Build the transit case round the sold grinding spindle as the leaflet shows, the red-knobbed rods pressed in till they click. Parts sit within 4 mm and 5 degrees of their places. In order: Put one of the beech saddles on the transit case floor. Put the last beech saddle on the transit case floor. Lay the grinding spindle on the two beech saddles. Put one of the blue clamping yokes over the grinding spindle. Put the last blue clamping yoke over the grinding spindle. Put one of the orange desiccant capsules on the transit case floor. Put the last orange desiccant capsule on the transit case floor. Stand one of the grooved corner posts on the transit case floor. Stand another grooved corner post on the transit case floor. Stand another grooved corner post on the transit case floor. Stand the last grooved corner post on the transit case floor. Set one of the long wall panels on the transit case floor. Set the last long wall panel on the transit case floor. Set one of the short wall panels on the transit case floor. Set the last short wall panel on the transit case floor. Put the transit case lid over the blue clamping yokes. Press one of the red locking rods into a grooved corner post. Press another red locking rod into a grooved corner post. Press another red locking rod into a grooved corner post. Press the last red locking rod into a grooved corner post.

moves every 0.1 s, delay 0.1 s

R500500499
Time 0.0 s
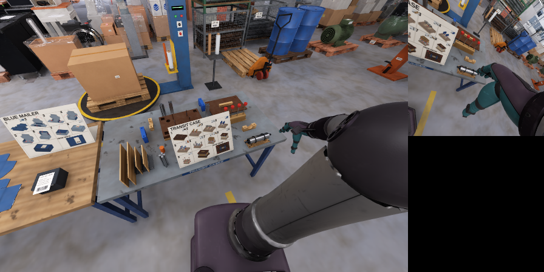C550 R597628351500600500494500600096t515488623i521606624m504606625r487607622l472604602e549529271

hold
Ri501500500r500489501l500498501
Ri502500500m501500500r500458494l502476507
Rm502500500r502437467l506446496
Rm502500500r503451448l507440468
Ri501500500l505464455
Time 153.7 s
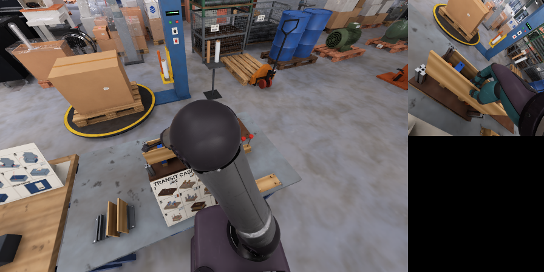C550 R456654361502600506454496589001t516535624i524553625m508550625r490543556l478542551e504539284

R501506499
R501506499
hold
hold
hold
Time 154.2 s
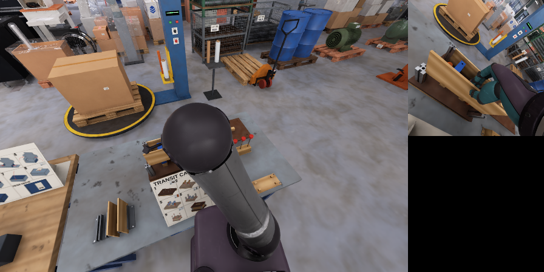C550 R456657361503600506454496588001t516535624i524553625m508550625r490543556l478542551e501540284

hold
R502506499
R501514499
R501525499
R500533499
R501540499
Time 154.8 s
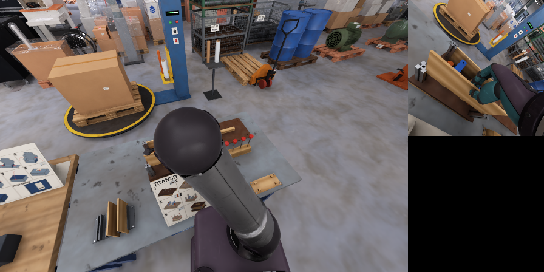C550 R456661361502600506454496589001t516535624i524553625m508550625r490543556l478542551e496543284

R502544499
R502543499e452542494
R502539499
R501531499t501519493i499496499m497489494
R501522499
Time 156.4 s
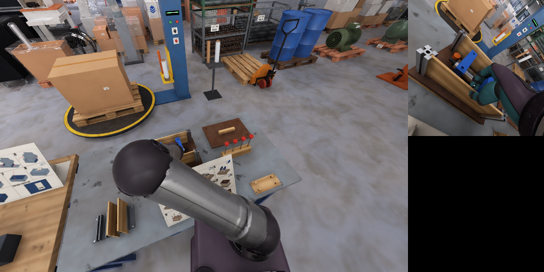C550 R455676359505600505451498587017t516528624i525560625m509560625r490542557l478541552e480555282

R466470463498480484500t499495500m498511500r500498507l501498505
R458479456497476483500t500501500i499503500m498502501l500500503
R454484452496474484500r500500503l500500503
R453490450494473486500r500500502l500500502
R452495448492473488500r500500502
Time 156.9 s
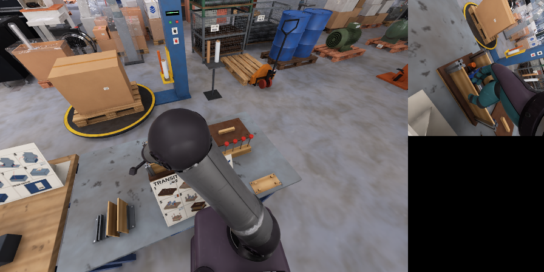C550 R441668344524597506429513570031t515524624i524570625m507570625r490541564l478540557e493545288

R452500447491473491500m499500500l501500501
R452503446490473493500r500500501l501500501
R452505446489473497500
R453507446489473500500l500499501
R454509446489473503500
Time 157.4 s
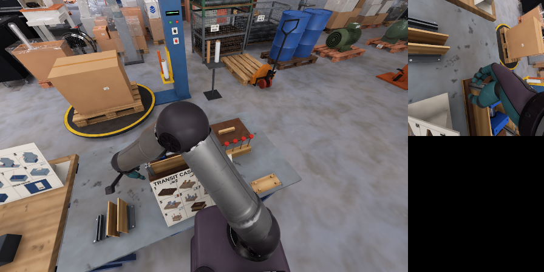C550 R421668322533594505411529535031t515524624i523570625m506570625r490540566l479540559e493549298

R455511447489473506500
R456513448490473509500
R457515449491474512500
R458518450492474514500
R461521453494475516500
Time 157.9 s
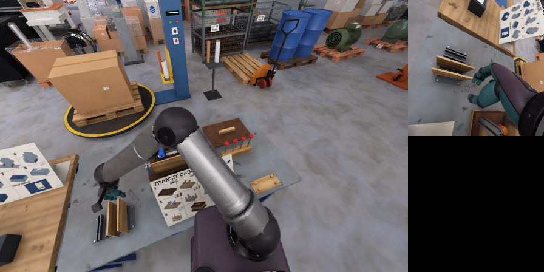C550 R402674300522598503403522494031t515524624i523570625m506570625r490540566l478539559e487561308

R465524458495478516500
R472527465496482515500
R481527475498487512500
R490525485499492508500
R496517492
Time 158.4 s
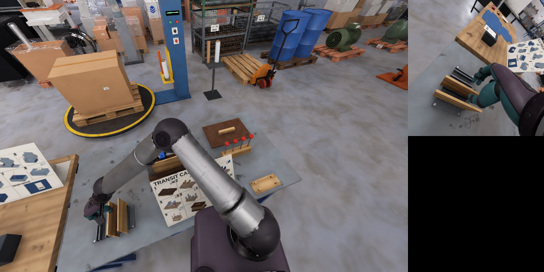C550 R388684285502600500406502467031t515524624i523570625m506570625r490540566l478539559e481577316

hold
hold
hold
hold
R502507499t500504500i500495500m500495500
R502513500
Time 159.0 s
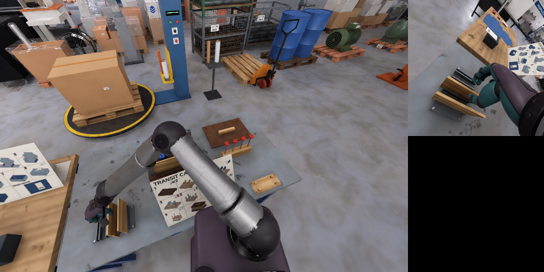C550 R387688284500600500406500465031t515524624i523570625m506570625r490540566l478539559e479581316

R502519500t500504500i500495500m500495500
R501520499t500504500i500495500m500494500
R501517499i500495500m500495500
R501511499t499504500i500495500m500494500
R501506500t499504500i500495500m500494500
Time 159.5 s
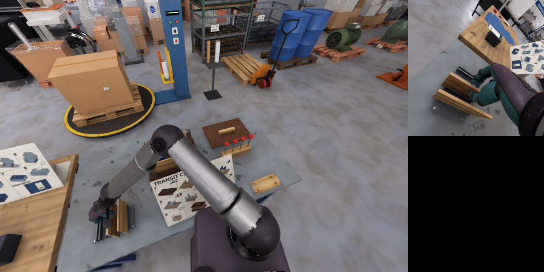C550 R387694284500600500406500465016t516530624i524562625m506561626r490540566l478539559e477585316

Rt500504500i500495500m500494500
Rt500504500i500495500m500494500
R501499499t500504500i500494500m500494500
Rt500501500i500496500m500499499
Rt501507497i499497498m500497497
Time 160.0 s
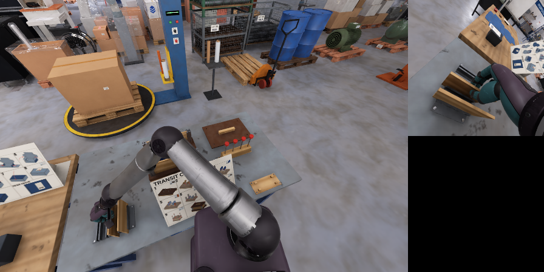C550 R387696284500600500406500465004t515535625i524554626m506553626r490540566l478539559e476586316

Rt502515495i498496497m500494496r500500497l501501498
R501498499t502519493i498493497m499492496
R501490499i498493497r500500497l501501497
R501480499i499491497m499491496r500500497
R502466500l500500498
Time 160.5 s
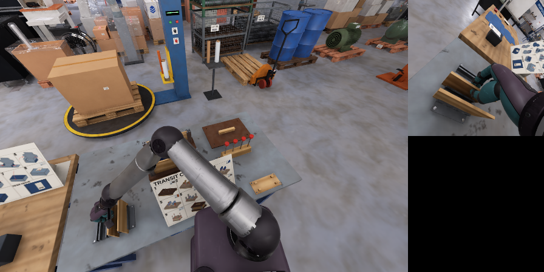C550 R387696284500600500406500465002t515537624i523553625m506553625r490540563l479540557e476586316

R503454502r500500497l500500498
R504442508e524473508
R507435515r500501497l500501498e531473513
R510433526
R514436535r500501498l500501498
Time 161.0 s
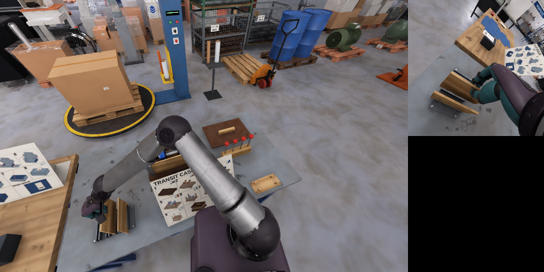C550 R388677287500600500406500465001t515537624i524553625m506553625r490541559l479540554e484575319

R517441544
R519447550r499501498l500501498
R521453556
R522458559
R523464563
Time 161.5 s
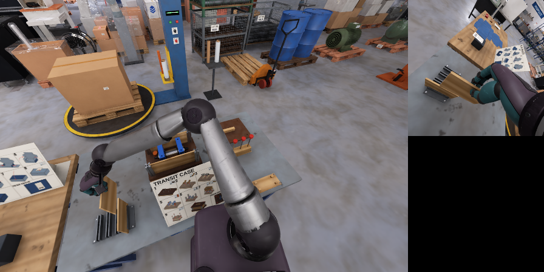C550 R394653305500600500406500465001t515537624i524553625m506553625r490542556l478542551e501568327

R524469565
R524475567
R525480568e524516520
R526486569
R526492571
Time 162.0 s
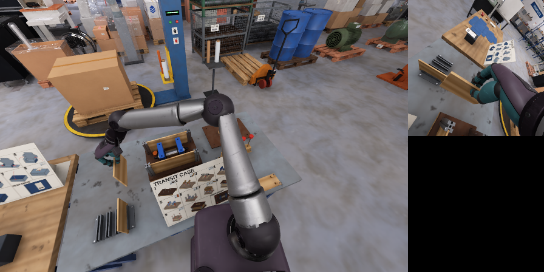C550 R403641332500600500406500465001t515537624i524553625m506553625r490542556l478542551e514571335

R526501570
R524511566
R521523554
R516531540
R510531523
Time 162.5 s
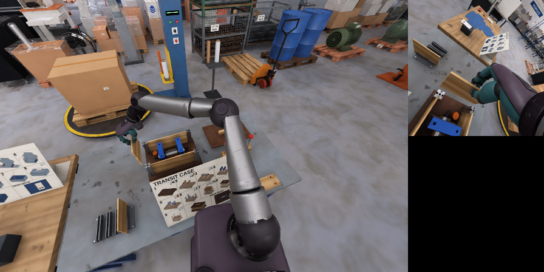C550 R413643360500600500406500465001t515537624i524553625m506553625r490542556l478542551e520580342

R505526510500500500500
R502516503
hold
hold
hold
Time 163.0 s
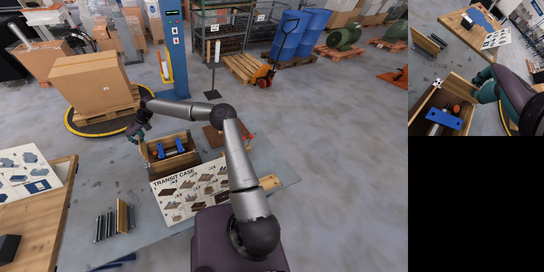C550 R415653367500600499406500465001t515537624i524553625m506553625r490542556l478542551e520587344

hold
R501500498501500502500
R501500498501500504500
R501501498501500505500
R501501498
R501502498
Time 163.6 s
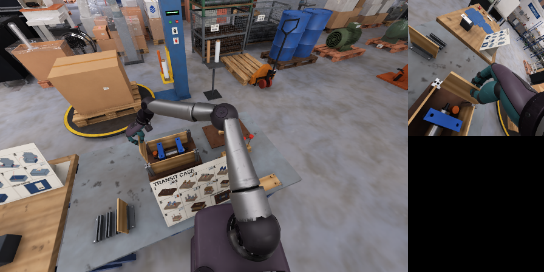C550 R415653366497600500406497465001t515537624i524553625m506553625r490542556l478542551e521587345

R500503498500500501500
R501504498
R501505499
R501505499
R501505499
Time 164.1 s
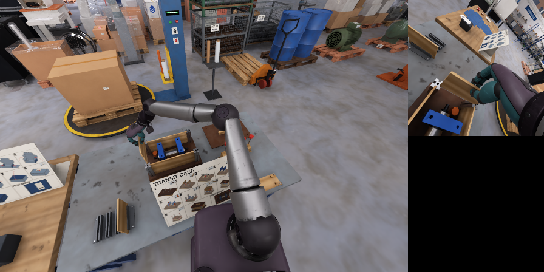C550 R414655366495600500407495465001t515537624i524553625m506553625r490542556l478542551e522588346

R501503499
hold
Rt503517494i497491496r500501500
hold
hold
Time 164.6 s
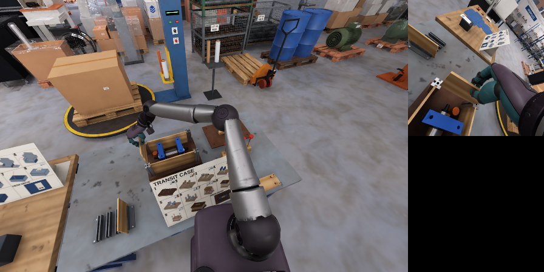C550 R414657366495600500407495465001t515537624i524553625m506553625r490542556l478542551e522589346

R501506499
R501514499
R501525499
R501534499e498523506
R501541498
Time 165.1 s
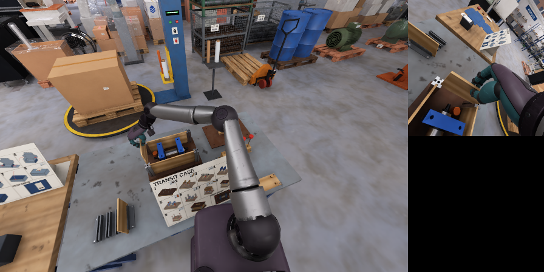C550 R414661366495600500407495465001t515536624i524553625m506553625r490543556l478542551e522591346

R501544498
R501543499
R501539499
R502531499
R502522499
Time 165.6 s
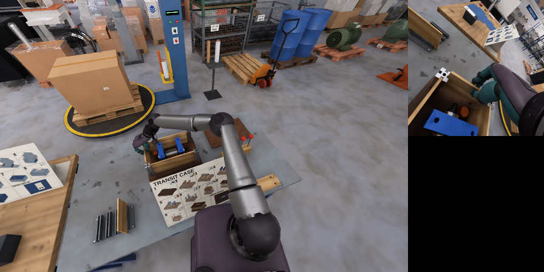C550 R414678366495600500407495465001t515536624i524553625m506553625r490543556l478542551e520601348

R501512499
hold
R501501499
hold
hold
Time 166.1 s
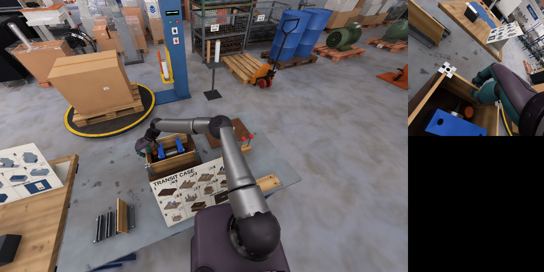C550 R414684366495600500407495465001t515536624i524553625m506553625r490543556l478542551e520605349

Rt501509497i499496498m500496498
R501498499t499500500i500500501m500499500
R501491499t500498500i500502500m500502500
R501482498t500496500i500504500m500504500
R500470494t500490500i500514500m500513499r500499502l500499501
R499461485t500487500i500515500m500515500r500497503l501497503
R494462468t500493500r500498506l500499504
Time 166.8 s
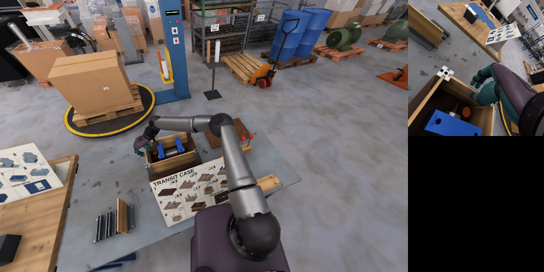C550 R414678365495600501407495465019t515528624i524563626m506562625r490542557l478541551e520602348

R490468450500500499500r500499504l500499503
R487479436m500501500l501499505e492466488
R486488430r500500502e487470487
R486496428500500499500r500500502l501500504e482473485
R485502428r500500502l500500502
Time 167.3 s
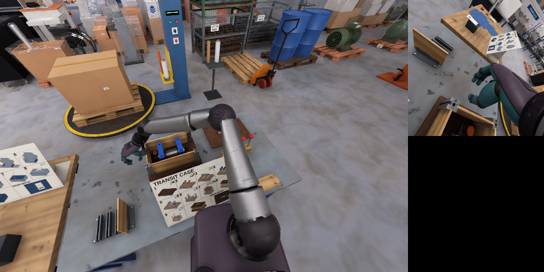C550 R409668341496600501406497465031t515524624i524570625m506570625r490540563l479539558e517585343

R485506427500500499500r500500502
R485510428499500498500r500500502
R486513428
R486516430r500500501
R486521431500500499500
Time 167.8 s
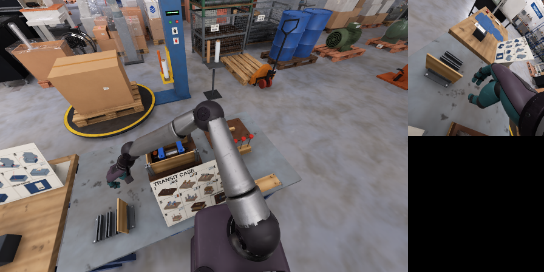C550 R403672314498600500406498465031t515524624i524570625m506570625r490540566l478539560e507577336

R487524435
R489528443500500499500
R491529455
R495527470
R498523483
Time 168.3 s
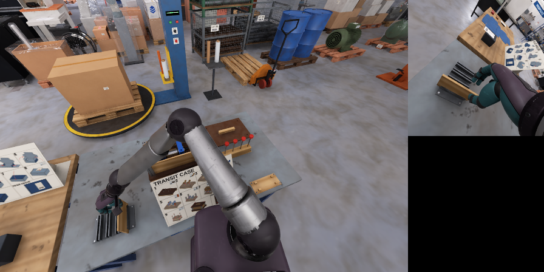C550 R398683291500600500406500465031t515524624i524570625m506570625r490540566l479539560e489574322

R500515493
hold
hold
hold
hold
R502505500t500504500i500495500m500495500
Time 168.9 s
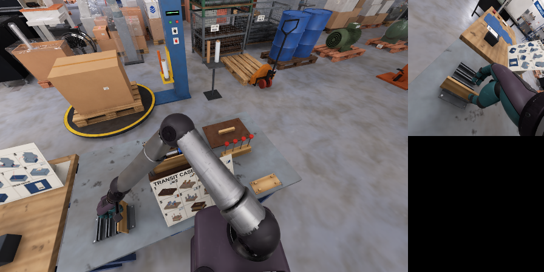C550 R397688288500600500406500465031t515524624i524570625m506570625r490540566l479539560e484576319

R502512500
R502518500t500504500i500495500m500494500
R502519499t500504500i500495500m500494500
R501515499i500495500m500494500
R501510499501500500500t500504500i500494500m500494500
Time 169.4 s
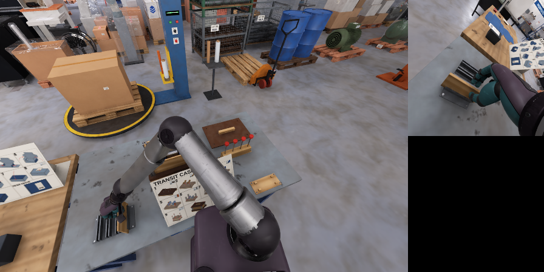C550 R398694288500600500406500465016t515530624i524562626m506561626r490540566l479539560e482580320

R501506499t500504500i500494500m500494500
Rt500504500i500494500m500494500
Rt500504500i500494499m500494499
Rt500504500i500494499
Rt500502499i499498499m500498499
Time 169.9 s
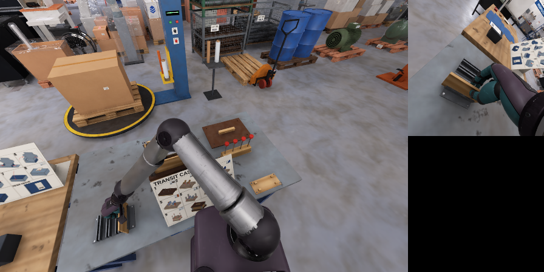C550 R398696288500600500406500465004t515534624i524554625m506553626r490540566l479539560e481580319

Rt501509497i499497499m499496498r500500498l500500498
Rt501516494i498494497m499493496r500500497l501500497
R501497499t502518494i498492497m499491496r500500497
R501490499r500500497l501501497
R501480499m500491496r500500497
R502466500i498492497m500491495r500500497l500500498
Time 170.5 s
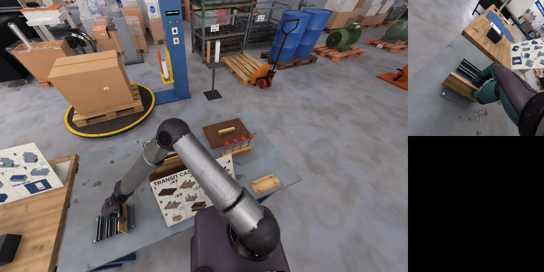C550 R398695288500600500406500465002t515536624i523553625m506553626r490540562l479540556e482579319

R502453500r500501497l500500498
R504441503
R507433506t501517494r500501498l500501498
R512429512
R517429517e545473511
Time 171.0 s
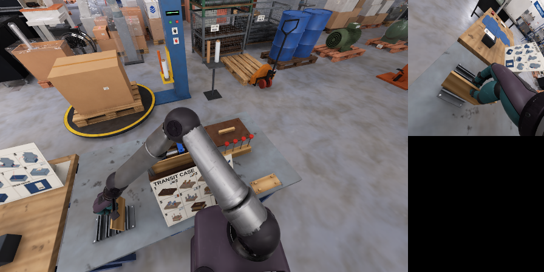C550 R399676289500600501406500465001t516536624i523553625m507552625r490541558l479540553e490569319

R522432524r500501498l500501499e549477513
R526435530
R531440536
R535445540r499502499l500501499
R539451545
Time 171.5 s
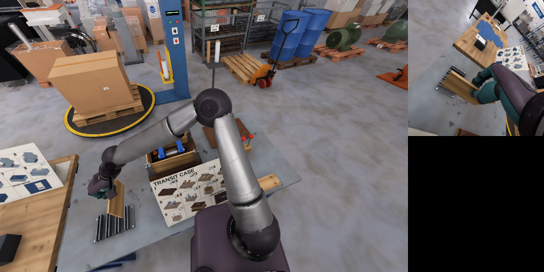C550 R408646301500600501406500465001t516536624i523553625m507552625r490542556l478541551e515557324

R542457548
R544463551
R545468553
R546473555
R548478556
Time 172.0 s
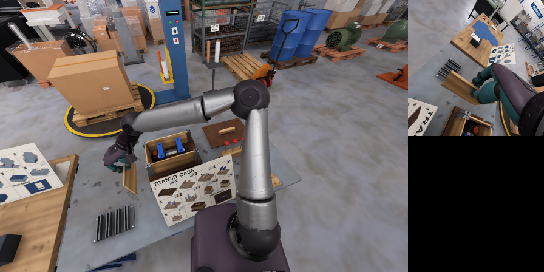C550 R425630322500600501406500465001t516536624i523553625m507552625r490543555l478542551e537555328

R549483557
R549486558
R549490558
R550495558500499499500e532519510
R550500558
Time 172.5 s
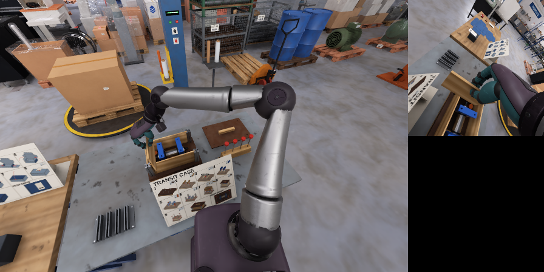C550 R443624344500600501406500465001t516536624i523553625m507552625r490543555l478542551e551559330

R550504557
R550508557
R549513556
R548519555
R546525554
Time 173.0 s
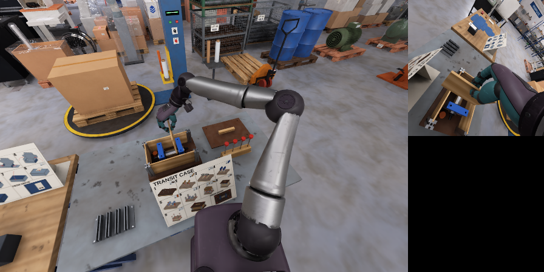C550 R463626368500600500407500464001t516536624i523553625m507552625r490543555l478542551e561567334

R544533550
R539540545
R531545534
R522545524e505531513
R512539512
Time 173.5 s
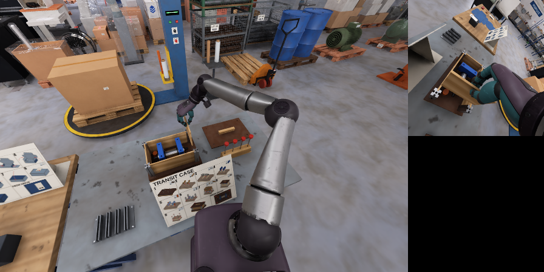C550 R480642390500600500407500464001t516536624i523553625m507552625r490543555l478542551e566582340

R506530505
R502518501500500500500
hold
hold
hold
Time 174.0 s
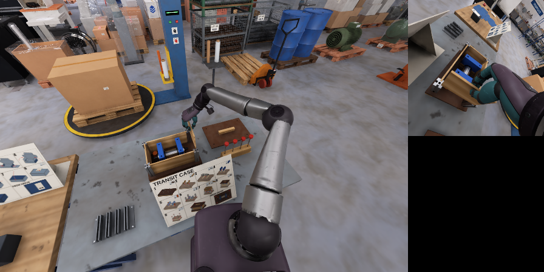C550 R482652392500600500407500464001t516536624i523553625m507552625r490543555l478542551e566587342

R501499499
hold
R500500499500499501500t500516494i499492497
R499501499499498502500
R498502499499497502500
R498503499499497502500
R498503499499497501500
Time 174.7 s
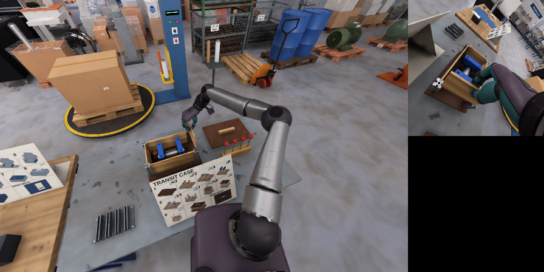C550 R482653392499600499408498462001t516536624i524553625m507552625r490543555l478542551e566588343

R499503499
R500503499
R501504498
R501505498
R501506498
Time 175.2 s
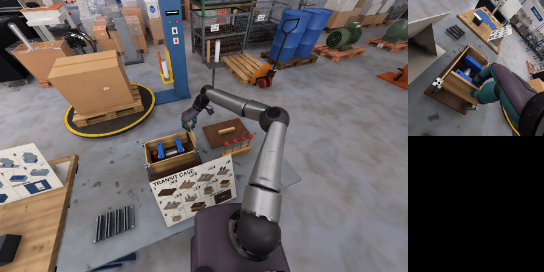C550 R481655392498600498408497460001t516536624i524553625m507552625r490543555l478542551e565590344

R500505499
hold
hold
R501500499
hold
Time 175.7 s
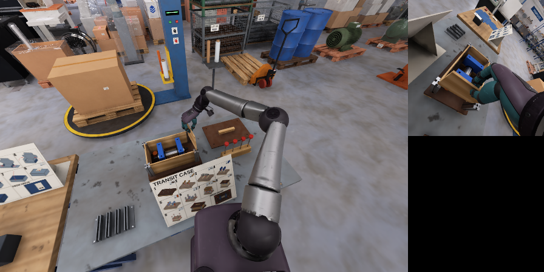C550 R481657392498600498408497460001t515536624i524552625m507552625r490543555l478542551e565591344

hold
R501496499
R501492499
R501488499
R501488499
R501490499
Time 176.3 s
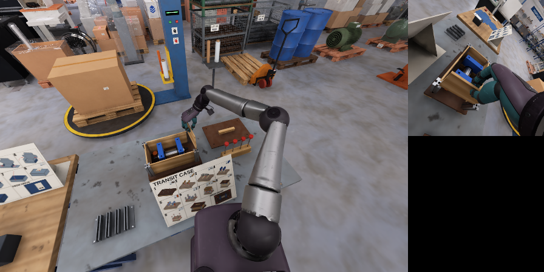C550 R481654392498600498408498460001t515536624i524552625m507552625r490543555l478542551e565590344

hold
hold
R500499498
hold
hold
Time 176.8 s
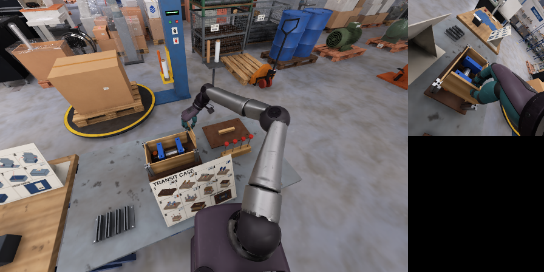C550 R481653392498600498408497460001t515536624i524552625m507552625r490543555l478542551e565589343

R500501498501502501500t502516494i498493497
R500503498502503502500
R500504498502504502500
R500504498502503502500
R500503499
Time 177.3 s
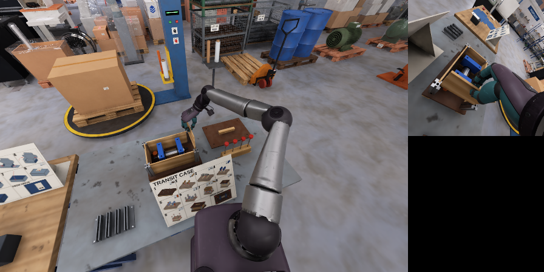C550 R481654392496600500407497463001t516536624i524553625m507552625r490543555l478542551e567588343

R500503499
R500504499
R500505498
R501506498
R501506498
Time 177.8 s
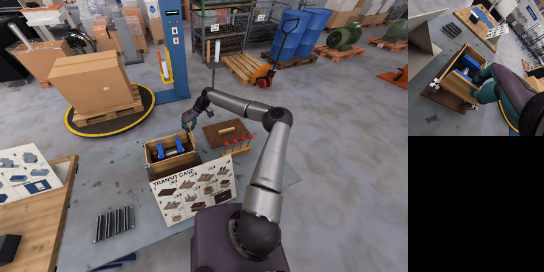C550 R480656392496600501407496464001t516536624i524553625m507552625r490543555l478542551e568589343

R501505499
hold
hold
hold
R501496498
R501491498
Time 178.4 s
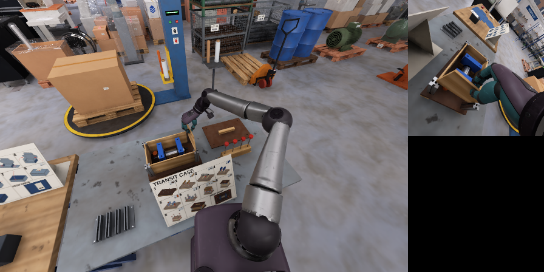C550 R481658392496600501407496464001t516536624i524552625m507552625r490543555l478542551e568590343

R501488499
R501488499
R500491499
hold
hold
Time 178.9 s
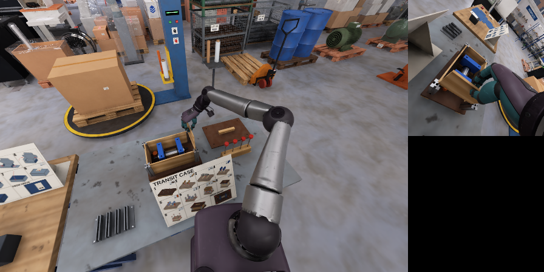C550 R481654392496600501407496464001t516536624i524553625m507552625r490543555l478542551e568588342

hold
R501499499
hold
R502499499502500501500
R502499499505499502500
R503499499507499502500
R503499499506499502500
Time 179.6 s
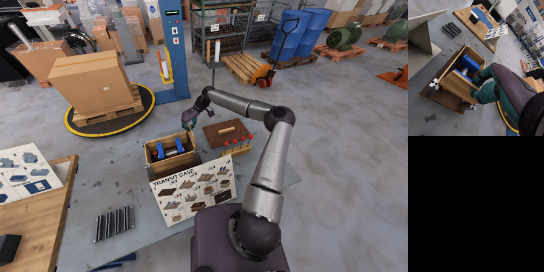C550 R481654392494600504407496463001t516536624i524553625m507552625r490543555l478542551e569588342

R502500499
R501502499502500501500
R501503499
R501505498
R501505498
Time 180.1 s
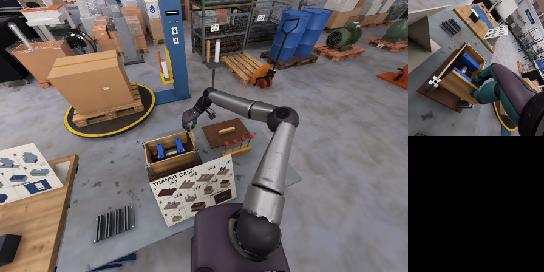C550 R481655392493599508407496463001t516536624i524553625m507552625r490543555l478542551e571587341

R501506499
R501505499
hold
hold
hold
